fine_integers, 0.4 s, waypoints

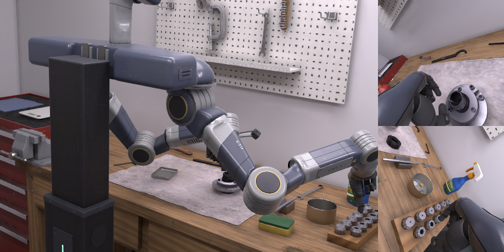R 414 -583 120, 10 -18 -98, 89 45 1, 23, tips 15 21 124, 15 73 126, 6 44 74, -10 40 66, -21 40 60. L 466 -79 88, 9 8 -99, -71 -70 -12, 8, tips 17 -31 107, 18 -64 108, 7 -43 74, -10 -41 66, -21 -39 59. Base. Camera -932 -956 677, 78 57 -26, 60 -80 4
41419,-58251,12047,15441,25158,-1515,2277,1483,2058,12430,1512,7267,12583,636,4404,7422,-973,4021,6601,-2109,3951,5970,46572,-7928,8836,-27996,11675,-777,764,1743,-3092,10660,1756,-6374,10815,663,-4339,7439,-1019,-4081,6559,-2123,-3928,5935,0,0,0

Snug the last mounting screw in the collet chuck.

41444,-58244,12052,15440,25159,-1516,2299,1483,2036,12458,1503,7257,12583,633,4414,7443,-975,4021,6598,-2178,3931,5900,45936,-7655,8116,-29309,7411,-530,784,1805,-3054,10655,1733,-6359,10803,661,-4348,7458,-1020,-4064,6477,-2165,-3929,5875,1,1,3
